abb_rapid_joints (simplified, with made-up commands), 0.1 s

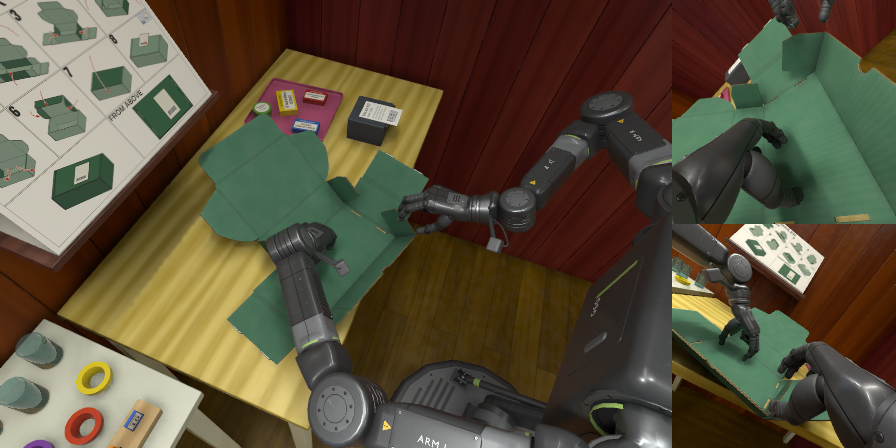R joints 68 62 -101 138 -13 -61 97, 420 -147 108, 48 20 -85, 84 17 52, 40, tips 15 19 125, 23 75 125, 6 74 125, -10 40 66, -21 39 60. L joints 65 15 -66 59 85 -61 -51, 568 8 17, 4 0 -100, -15 99 -1, 68, tips 15 -4 124, 22 -88 125, 6 -86 125, -10 -41 65, -21 -39 59. Torso joints 287. Base. Camera 276 413 852, 31 -50 -81, -82 -57 4
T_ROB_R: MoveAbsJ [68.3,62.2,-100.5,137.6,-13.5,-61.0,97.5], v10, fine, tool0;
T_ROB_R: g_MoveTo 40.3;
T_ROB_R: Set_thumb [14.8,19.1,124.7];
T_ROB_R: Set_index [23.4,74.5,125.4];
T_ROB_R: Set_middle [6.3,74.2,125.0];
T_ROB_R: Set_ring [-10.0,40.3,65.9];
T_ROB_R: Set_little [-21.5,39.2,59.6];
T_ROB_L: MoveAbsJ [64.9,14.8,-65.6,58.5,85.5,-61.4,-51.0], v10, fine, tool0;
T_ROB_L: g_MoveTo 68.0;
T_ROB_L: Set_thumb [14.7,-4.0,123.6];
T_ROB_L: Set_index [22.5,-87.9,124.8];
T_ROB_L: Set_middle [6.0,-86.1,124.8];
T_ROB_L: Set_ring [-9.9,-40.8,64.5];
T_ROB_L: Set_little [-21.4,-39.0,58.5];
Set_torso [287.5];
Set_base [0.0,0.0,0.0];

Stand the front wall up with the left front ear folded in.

T_ROB_R: MoveAbsJ [69.5,49.9,-99.1,137.9,-3.1,-77.4,100.1], v500, fine, tool0;
T_ROB_R: g_MoveTo 40.0;
T_ROB_R: Set_thumb [14.7,19.1,124.8];
T_ROB_R: Set_index [23.4,74.5,125.8];
T_ROB_R: Set_middle [6.2,74.5,124.8];
T_ROB_R: Set_ring [-9.2,40.1,66.0];
T_ROB_R: Set_little [-21.5,39.2,60.0];
T_ROB_L: MoveAbsJ [63.6,14.8,-65.5,57.6,85.9,-60.5,-52.8], v150, fine, tool0;
T_ROB_L: g_MoveTo 52.7;
T_ROB_L: Set_thumb [14.9,-8.3,123.9];
T_ROB_L: Set_index [23.7,-86.0,125.2];
T_ROB_L: Set_middle [6.0,-86.2,124.8];
T_ROB_L: Set_little [-20.9,-39.2,58.4];
Set_torso [286.5];
Set_base [0.1,0.2,0.0];
